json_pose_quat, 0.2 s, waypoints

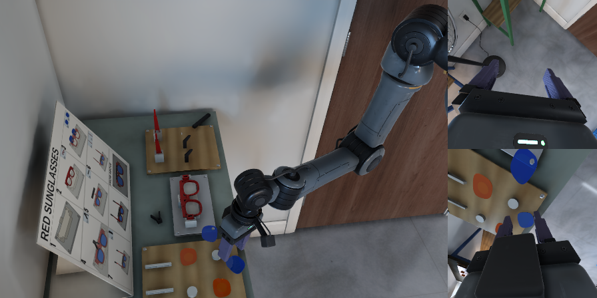R 449 -412 870, 19 -8 -98, -97 15 -20, 47. L 475 47 945, -10 -51 -85, -97 25 -3, 94. Base. Camera 951 -109 1811, -58 -40 -71, -60 80 4
{"right": {"position": [0.449, -0.412, 0.870], "rotation": [0.047, -0.644, 0.758, -0.091], "gripper": 0.047}, "left": {"position": [0.475, 0.047, 0.945], "rotation": [0.205, 0.585, -0.764, 0.179], "gripper": 0.094}, "base": [0.000, 0.000, 0.000]}

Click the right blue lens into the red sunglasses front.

{"right": {"position": [0.452, -0.406, 0.852], "rotation": [0.010, -0.647, 0.762, -0.016]}, "left": {"position": [0.476, 0.046, 0.945]}}
